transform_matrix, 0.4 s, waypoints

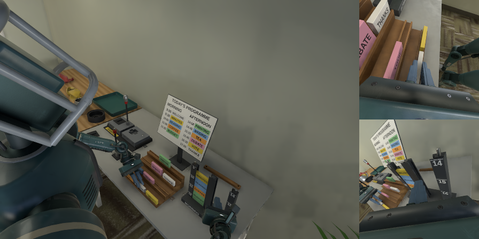R 556 -83 197, 56 78 -28, 76 -62 -20, 0. L 356 255 40, 20 -68 -70, -96 -29 1, 11. Base. Camera 135 -445 897, 44 72 -54, 87 -48 6
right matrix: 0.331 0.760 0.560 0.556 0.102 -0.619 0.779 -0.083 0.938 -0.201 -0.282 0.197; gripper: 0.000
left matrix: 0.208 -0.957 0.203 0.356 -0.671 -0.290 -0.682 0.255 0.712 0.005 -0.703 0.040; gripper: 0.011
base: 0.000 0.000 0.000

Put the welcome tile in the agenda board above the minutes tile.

right gripper: 0.001
left matrix: 0.208 -0.957 0.204 0.417 -0.671 -0.291 -0.682 0.208 0.711 0.005 -0.703 0.159; gripper: 0.000
